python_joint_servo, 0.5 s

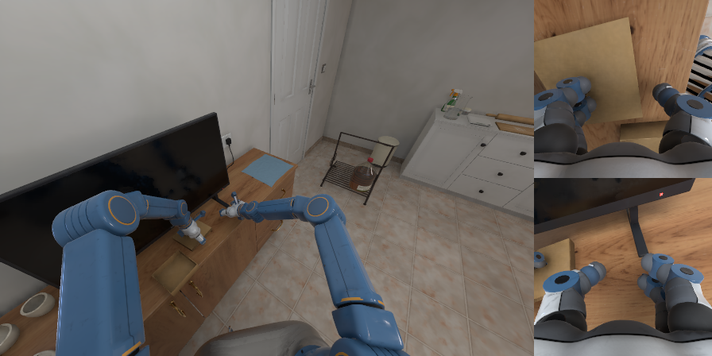R joints 14 83 34 74 2 -10 32, 674 81 73, 63 57 -53, 55 -80 -22, 40, tips 0 -32 116, 15 30 117, -15 30 117. L joints 10 58 -4 83 -21 30 48, 562 238 43, 11 -8 -99, -72 -69 -2, 72, tips 0 48 116, 15 -47 117, -16 -47 117. Torso joints 173. Camera 63 -14 777, 75 -12 -65, -16 -99 0
right.servo_j([0.238, 1.457, 0.594, 1.294, 0.041, -0.180, 0.565])
right.gripper.move(0.040)
right.move_thumb(0.000, -0.032, 0.116)
right.move_index(0.015, 0.030, 0.117)
right.move_middle(-0.015, 0.030, 0.117)
left.servo_j([0.176, 1.017, -0.067, 1.455, -0.359, 0.532, 0.836])
left.gripper.move(0.072)
left.move_thumb(0.000, 0.048, 0.116)
left.move_index(0.015, -0.047, 0.117)
left.move_middle(-0.016, -0.047, 0.117)
torso.move(0.173)

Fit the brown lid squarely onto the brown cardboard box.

right.servo_j([0.236, 1.457, 0.592, 1.291, 0.043, -0.179, 0.566])
right.gripper.move(0.041)
right.move_index(0.015, 0.031, 0.118)
right.move_middle(-0.015, 0.031, 0.118)
left.servo_j([0.082, 1.049, -0.082, 1.466, -0.360, 0.512, 0.930])
left.gripper.move(0.073)
left.move_middle(-0.014, -0.046, 0.118)
